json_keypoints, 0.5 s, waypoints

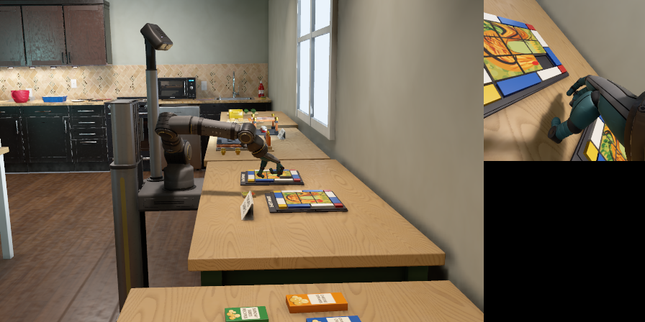R 439 -248 47, -3 11 -99, 96 27 0, 33, tips 13 7 92, 13 71 93, 5 36 62. Base. Camera 259 -2117 476, 4 98 -19, 100 -4 -1
{"arm": {"points": [442.9, -260.4, 166.1, 413.5, -254.7, 46.8, 465.0, -240.4, 46.8], "thumb": [12.9, 7.4, 91.7], "index": [12.6, 70.7, 92.6], "middle": [5.3, 36.3, 62.4]}, "base": [0.0, 0.0, 0.000]}

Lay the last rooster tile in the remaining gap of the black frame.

{"arm": {"points": [390.7, -313.4, 164.2, 377.4, -278.2, 47.2, 425.5, -300.6, 47.0], "thumb": [13.0, 8.1, 91.5], "index": [13.2, 70.9, 92.3], "middle": [5.4, 36.1, 61.9]}, "base": [0.0, -0.1, 0.000]}
